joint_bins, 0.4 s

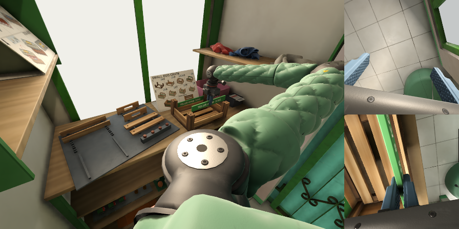R joints 79 133 -94 99 94 -77 -83, 105 -980 175, -2 -2 -100, -74 67 0, 8. L joints -15 76 -4 137 58 -91 60, 456 466 51, 6 16 -98, 25 -96 -15, 110. Torso joints 703. Base. Head -72 34. Camera 79 -86 661, 26 -79 -56, -95 -31 0

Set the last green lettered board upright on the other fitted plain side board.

131 130 122 129 124 132 127 0 129 128 128 128 128 128 128 255 128 128 128 128 128 128
